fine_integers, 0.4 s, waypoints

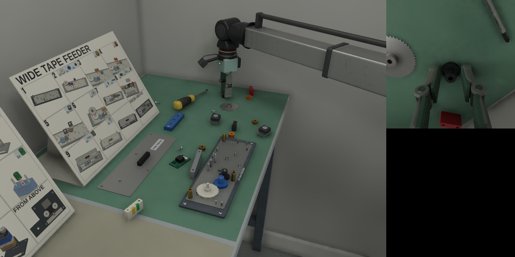R 891 -500 23, 0 0 -100, 65 -76 0, 29. Base. Camera 578 673 561, 30 -81 -50, -94 -35 0
89125,-50034,2269,-29449,-10788,2,2929,0,0,0

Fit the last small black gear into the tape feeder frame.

89120,-50038,2201,-29478,-10767,-1,1025,0,0,0
